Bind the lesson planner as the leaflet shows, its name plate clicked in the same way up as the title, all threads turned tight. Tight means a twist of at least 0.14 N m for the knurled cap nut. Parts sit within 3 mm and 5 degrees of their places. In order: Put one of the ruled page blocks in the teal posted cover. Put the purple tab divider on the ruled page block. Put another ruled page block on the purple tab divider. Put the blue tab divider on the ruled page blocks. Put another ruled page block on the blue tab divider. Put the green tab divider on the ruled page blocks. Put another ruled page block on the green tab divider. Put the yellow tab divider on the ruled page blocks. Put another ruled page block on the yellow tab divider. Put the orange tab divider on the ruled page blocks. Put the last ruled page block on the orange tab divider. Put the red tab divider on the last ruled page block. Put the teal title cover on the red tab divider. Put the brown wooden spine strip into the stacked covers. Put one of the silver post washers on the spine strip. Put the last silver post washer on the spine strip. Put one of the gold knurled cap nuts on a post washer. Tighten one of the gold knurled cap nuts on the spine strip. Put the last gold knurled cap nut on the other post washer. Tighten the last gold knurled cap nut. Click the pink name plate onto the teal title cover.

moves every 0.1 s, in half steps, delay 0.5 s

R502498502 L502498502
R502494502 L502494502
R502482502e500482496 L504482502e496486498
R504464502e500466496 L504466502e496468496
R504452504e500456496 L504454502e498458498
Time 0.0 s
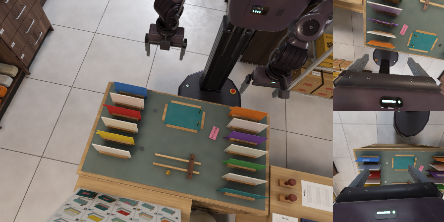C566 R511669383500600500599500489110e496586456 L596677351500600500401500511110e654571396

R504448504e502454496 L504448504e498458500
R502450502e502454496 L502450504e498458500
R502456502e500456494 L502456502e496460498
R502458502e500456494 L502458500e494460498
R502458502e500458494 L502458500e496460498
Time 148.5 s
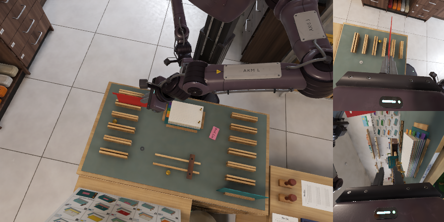C566 R540716375512498401497600498026e516676509 L496688346446580525515480597001e607606327

R486484501481484507500 L561508512533492508500
R486484501481484507500 L559510516535492509500
R488486503481482507500 L559514518535492509500
R488486503481484507500 L559514518535492509500
R488484503481484507500 L557512516535490509500
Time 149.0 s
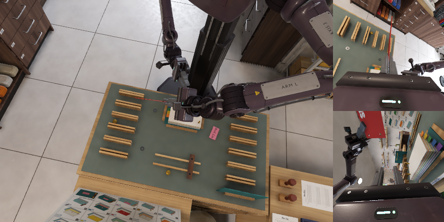C566 R537712375526484405492598481026e506677505 L514687346438565543510452587001e626611331

R488486503481484507500 L557512516533490508500
R488488503483486507500 L547512513530492508500
R492490503490490505500 L533508510522496506500
R496494504494494504500 L519504509512498503500
hold
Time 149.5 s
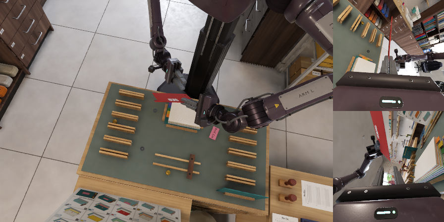C566 R533708375544469415490592462026e493678497 L532691349428541557509425565001e641615340

L502498504
hold
hold
R507494492
R513488483
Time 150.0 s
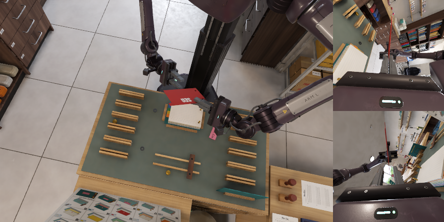C566 R531706375553463424490587451026e487678492 L542694351424525559510414549001e644617342

R520484471
R524482466
R522484471
R517486481
R509492493
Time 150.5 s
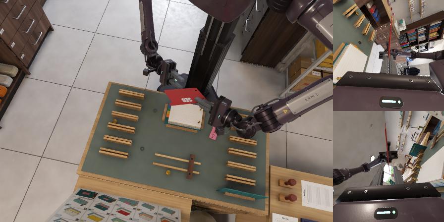C566 R532705374553463424490587451026e488678491 L542693352424525559510414549001e644617342

R502496500
hold
R500498504500500498474
R500500502
R500500502
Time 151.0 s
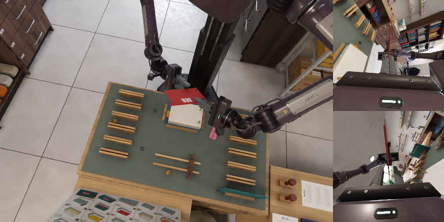C566 R537701366553463424490586451026e490680486 L542693351424525559510414549001e644617342

hold
hold
hold
L500500504500500500525
hold
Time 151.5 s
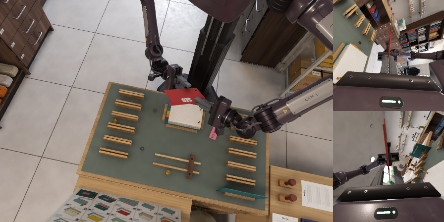C566 R537701366553463424491587451026e490680486 L542693351424525559510414549001e644617342

hold
L500498502
hold
hold
L502498502
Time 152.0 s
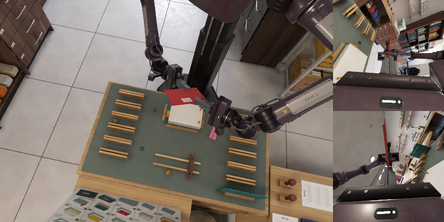C566 R537701366553463424490587451000e490680486 L542693352424525560510413549001e644617342

L512494495
R500500506 L523490486
R493506514500502500500 L538488475496502498500
R490516521504504498500 L546488471490508495500
R499524514510512495500 L533494480482512493500
R512532501517520491500 L516502495477516488500
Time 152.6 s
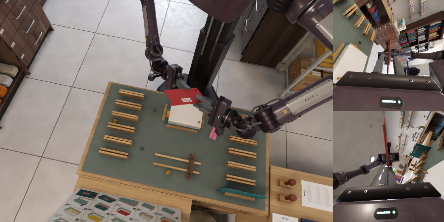C566 R537701366553463424490587451000e490680486 L542693351424525560510414549025e644617342

R519534493521524489500 L510506503475520486500
R521536489523524490500 L508508503475520486500
R521534487523524488500 L508508501475520486500
R523536490523524488500 L510506501475520486500
R523536492525526490500 L510506501475518486500
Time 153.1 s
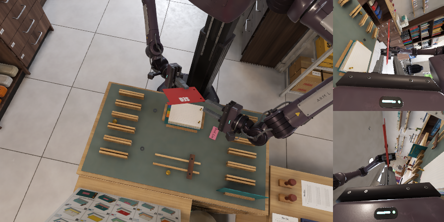C566 R536705368549465420490589455000e492680489 L551691345427532561509417555025e648614345

R523536492525526490500 L508506503475518486500
R523534492523524490500 L510506501475520486500
R521534493521522489500 L510506499477518486500e483488487
R514526495517516493500 L506504500483512489500
R510516499510510495500 L502500502488508493500
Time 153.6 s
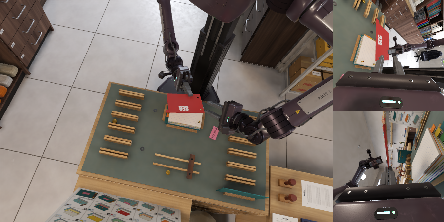C566 R542716365523481405493598479000e514682495 L554694344446557562511432573025e645612342

R504506500504506496500 L502500504
R502500502
hold
hold
R500504502
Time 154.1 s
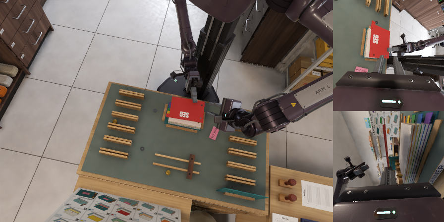C566 R548724362504499400499600499000e528680494 L556696344462574556516446583025e642610340

R500510502
R500512502
R500514504
R500512504
R500512502 L500498500
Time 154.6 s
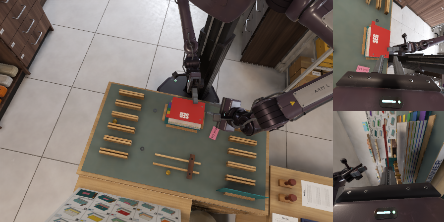C566 R548725362502500400500600500000e529680493 L556696344463575555517447583025e642610340

R500510502 L507500486496500502500
R500510502 L518502467490500501500
R500506502 L532502438484500503500
L544504415480500505500
L549506407475500506500
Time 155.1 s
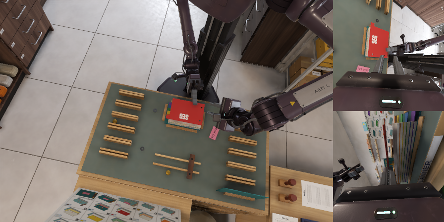C566 R548729362502500400500600500000e529681492 L556696344463575555517447583025e642610340

L549506405475500506500
L549506403475500506500
L547506403476500504500
L547504405476500504500
L549504405474500506500
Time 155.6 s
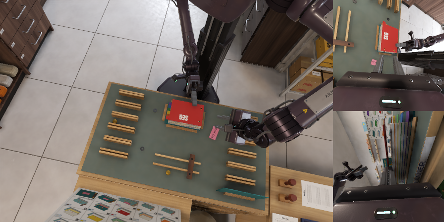C566 R548731362502500400500600500000e529681490 L564697328460580545518459589025e644610342

L549504403474498506500
L549502403475498506500e487494489
L547502405475500506500
L547506405474500506500
L546524423476498504500
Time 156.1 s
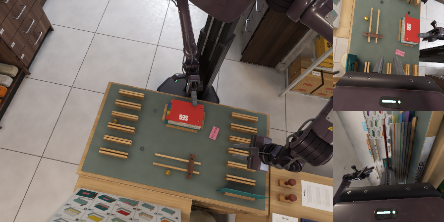C566 R548731362502500400500600500000e529681490 L579699297455586524520484597025e645610342

L540536441478498504500
L528540466482500503500
L517536489486500501500
L506522500
hold
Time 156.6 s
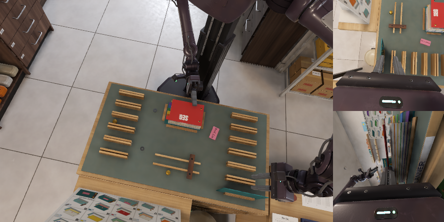C566 R548731362502500400500600500000e529681491 L592702271449586504520507598025e641610339

hold
hold
R500498502504500500500 L500508504504500500500
R500496502510500499500 L500520504510500499500
R500498504512500499500e513492511 L500532502516500497500
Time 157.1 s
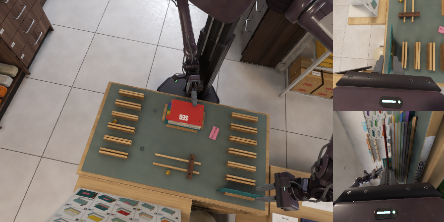C566 R548731362502500400500600500000e529681491 L597710266448585495520517596025e641613339

R500498504510500499500 L500538502518500495500
R500498504506500498500 L498534504516498495500
R500498504 L498524506512498497500
L500510506506500498500
hold
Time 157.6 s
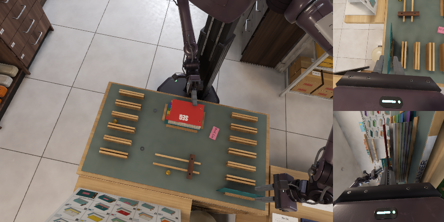C566 R548730362502505400501600505000e529681492 L597713266449586500520512597025e638614337

hold
R502498504500500500510 L500496504500500500474
R500498504500500500508
hold
hold
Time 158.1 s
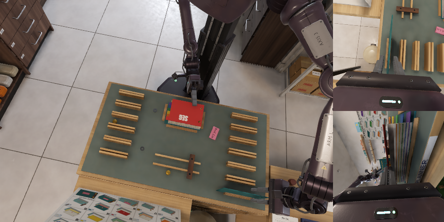C566 R548730362502509400501600509000e531680494 L596721266451587510520500598025e625620332

hold
hold
L500494504
R493500514 L500480504
R486498529 L500462504
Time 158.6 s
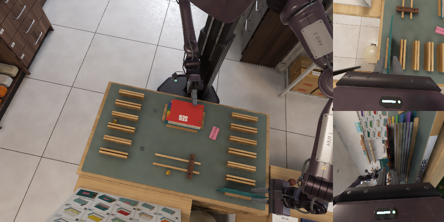C566 R548730362502509400501600509008e531680494 L596720266451587510520500598016e624621332

R481492543 L498436506
R479484549 L492414505
R481466543498500500500 L481402509
R486448533498498500519 L471402514502500502500e516468505
R488446523492494501500 L462416533508498503500e519480511
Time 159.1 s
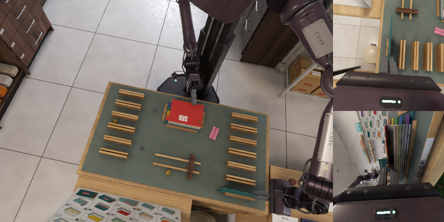C566 R547730365502509400501600509007e530679496 L596717266451587510520500598002e626618332

R487452517488490505500 L452434555516496503500
R483464511483486507500 L444458576522496506500
R483476507481484507500 L444478590528494508500
R486482503481484507500 L443488596530494508500
R488484501481484507500 L443490596530494508500
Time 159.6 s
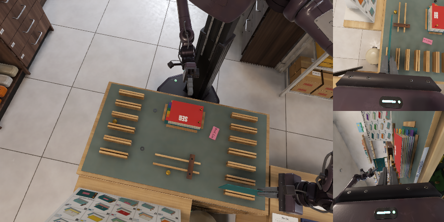C566 R543722374503508400501600508007e527676507 L592695268450586510519500598002e632609334

R488484501481484507500 L443490596530492508500
R486486501481482509500 L445492596531492508500
R486486503481482509500 L445496596533492508500
R486484503481484507500 L445500594533492510500
R488486503481484507500 L450506589533492510500
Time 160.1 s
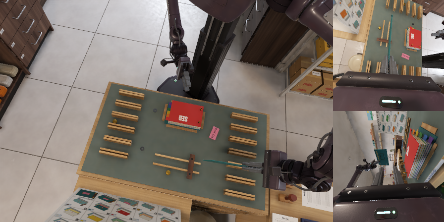C566 R539714375517493402495600492026e515676509 L577687290445580526515478596002e641608339

R488486503481484507500 L454510585535492511500
R486486503481484507500 L456512583535490509500
R488486503481484507500 L456512581535490509500
R488486503481484507500 L456512579535490511500
R488488505483484507500 L458514579533492510500
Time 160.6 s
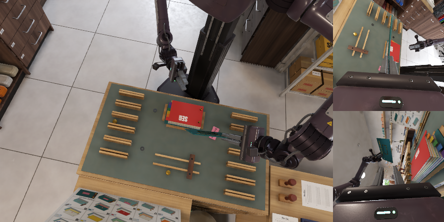C566 R535710375533478408491596474026e503677504 L562686315437565543510452587002e647610344

R490490505487488507500 L458514577533492508500
R494494504492492503500 L461512573531492508500e485512487
R498496504 L472508556526492508500
R500496502498498500500 L481504537516494505500
R502498502 L492504522508498503500
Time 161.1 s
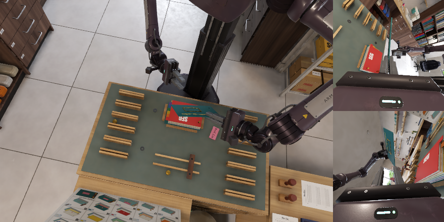C566 R531707376548466419490589456026e492678496 L550690336429543556509426567002e648613345

L497500508
hold
hold
R508498501500504498500
R516496495498508496500
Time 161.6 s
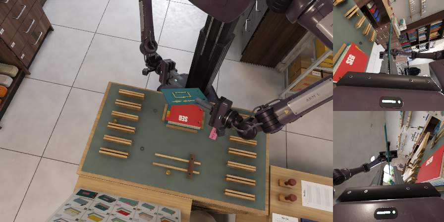C566 R530706376553463424490587451026e487678492 L542693351424525559510414549002e644616342

R527488482498508496500
R530482466500508498500
R526480466500504498500
R518484475
R509492489
R502496498
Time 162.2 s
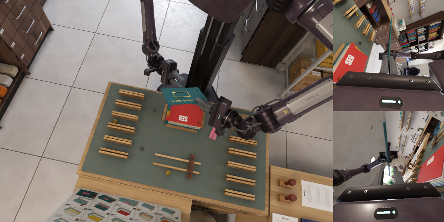C566 R532706375550462423490587451026e490679492 L542693351424525560510414549002e644616342

hold
R500498504500500500474
hold
hold
hold
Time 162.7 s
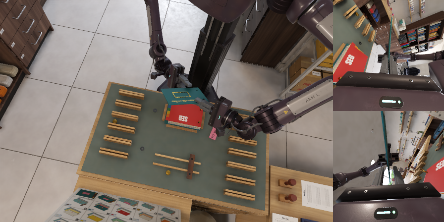C566 R538702367547461421490587451026e494681488 L542693351424525560510414549002e644616342

hold
hold
hold
hold
L500498504500500500524
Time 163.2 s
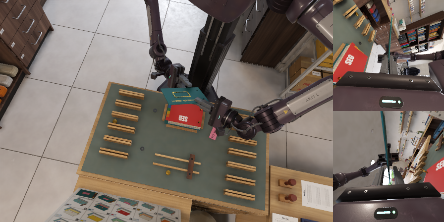C566 R538702367547461421490587451020e494681488 L542693351424525560510414549002e644616342

hold
hold
hold
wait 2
L502498500
L509494491
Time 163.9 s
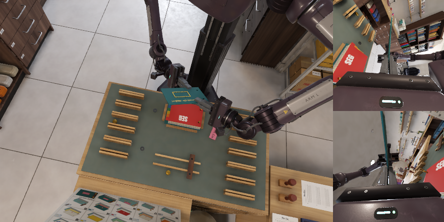C566 R538702367547461421490587451002e494681488 L542693351424525560510413549009e644616342

R498500504 L520488479
R493506514500502500500 L534482466498502498500
R490514521502504498500 L543480459494504496500
R499524516510510495500 L532488474484510493500
R510532503519516491500 L518502495477516488500
R519532493521520489500 L512510505475520486500
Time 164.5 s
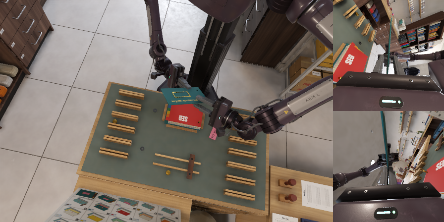C566 R538702367547461421490587451002e494681488 L543692349424525560510413549026e645616343

R521534487523522490500 L510510507475520486500
R521534487525522490500 L510510507475520486500
R521534489525522490500 L509510509473520486500
R521534489523522490500 L509510509473520486500
R519534489523522490500 L510510507475520484500
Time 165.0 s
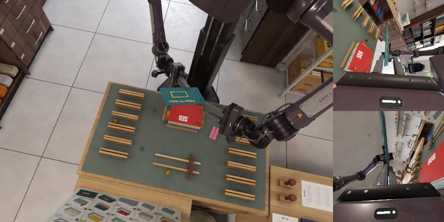C566 R538707369540466415490591459002e499681493 L551690342429535561509418557026e647613345

R521534489523520490500e570494497 L512510505475520484500
R519532491521520491500 L510508505477518486500
R514524495516516495500 L508506505483514491500
R510514499510510497500 L504504504488508495500
R504506500 L500500504494504498500
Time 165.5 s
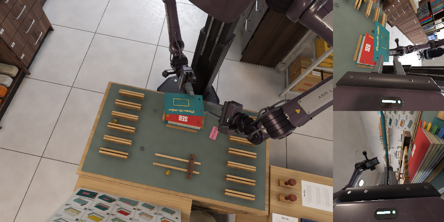C566 R544717365518483403494598482002e516681496 L554693343447559561512433574026e645612342

R500502502502500498500
hold
hold
R502504502
R502512502
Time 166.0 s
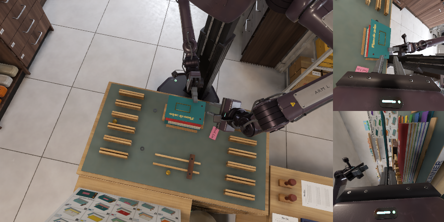C566 R548724363502499400499600499002e531680495 L556696344462574556517446583026e642611340

R502514502
R500514502
R500514502
R500512502 L500500502498502500516
L498506494494510498500e479492486
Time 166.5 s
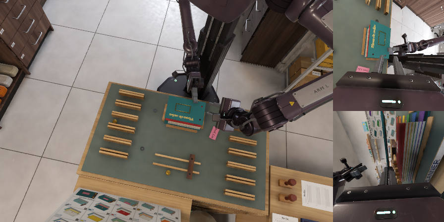C566 R548726363502501400500600501002e531680494 L556696344463575555517447583026e642611340

R500502504 L495514482490522497500
L492526465482540497500
L489536451476556496500
L486540441472564496500
L486542439470566494500e382484464
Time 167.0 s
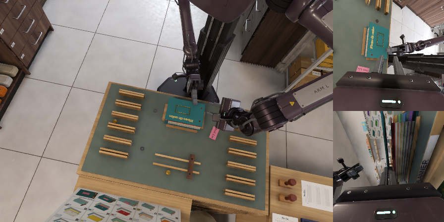C566 R548730362502500400500600500002e531680492 L556696344463575555517447583026e641611340

L488542437468566496500e387482478
L487542435468568500500
L485542435470568506500e426506493
L481542434473566512500e450516496
L479540434475566516500e470524498
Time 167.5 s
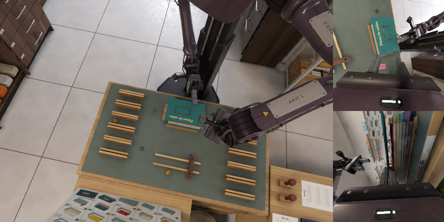C566 R548730362502501400500600501002e531680492 L554704332488585552550460577042e620608329

L479540434475566518500e488532503
L476540436477566520500e492528499
L476538440479562519500e490516503
L481526457481546515500
L488516473487530509500
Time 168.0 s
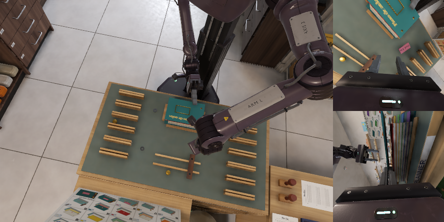C566 R548730363502500400500600500002e531680492 L549716314510596526589480540042e597607326

L497506488494514506500
hold
L500498502
R500498502
L500500504
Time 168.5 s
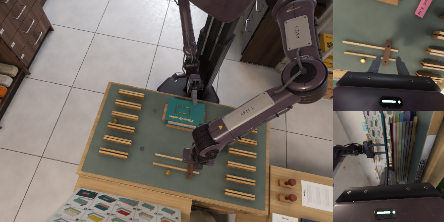C566 R548730363502501400500600501002e531680492 L543726297502600502599499484042e594613326

R500498502504500500500 L500510504
R500496502508500499500 L500522504
R500496504510500499500 L500536506
R498496504510500499500 L500544506
R500498504506500498500 L500540504
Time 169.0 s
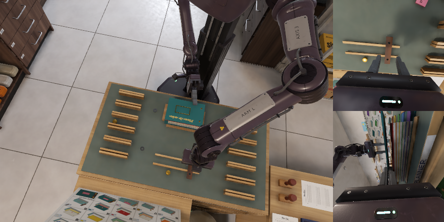C566 R548730363502500400500600500002e531680492 L543727295500600500598500480042e594613326

L500528502
L500518502
L500512504
R500498502
hold
